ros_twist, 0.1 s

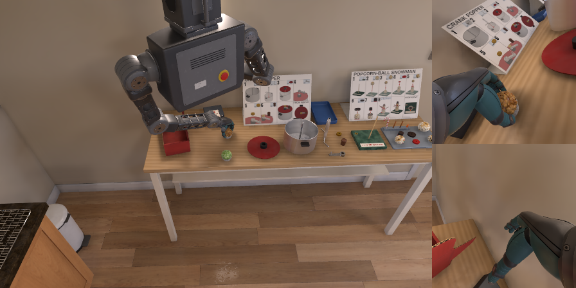R 441 -163 306, 4 -1 -100, 100 0 4, 96, tips 15 -12 123, 21 106 124, 4 106 125, -13 107 122. L 187 -254 36, 5 -13 -99, -32 94 -14, 54, tips 15 -11 125, 21 -80 125, 4 -81 125, -12 -80 122. Base. Camera -943 488 1221, 63 -36 -69, -54 -84 -6

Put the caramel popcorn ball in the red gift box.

right_twist: {linear: {x: 0.000, y: 0.000, z: 0.000}, angular: {x: 0.00, y: 0.00, z: 0.00}}
right_gripper: {position: 0.096}
right_thumb: {thumb_x: 0.000, thumb_y: 0.000, thumb_z: 0.000}
right_index: {index_x: 0.000, index_y: 0.000, index_z: 0.000}
right_middle: {middle_x: 0.000, middle_y: 0.000, middle_z: 0.000}
right_ring: {ring_x: 0.000, ring_y: 0.000, ring_z: 0.000}
left_twist: {linear: {x: 0.000, y: 0.000, z: 0.000}, angular: {x: 0.00, y: 0.00, z: 0.00}}
left_gripper: {position: 0.047}
left_thumb: {thumb_x: 0.000, thumb_y: 0.000, thumb_z: 0.000}
left_index: {index_x: 0.000, index_y: 0.015, index_z: 0.000}
left_middle: {middle_x: 0.000, middle_y: 0.018, middle_z: 0.000}
left_ring: {ring_x: 0.000, ring_y: 0.000, ring_z: 0.000}
cmd_vel: {linear: {x: 0.000, y: 0.000}, angular: {z: 0.00}}
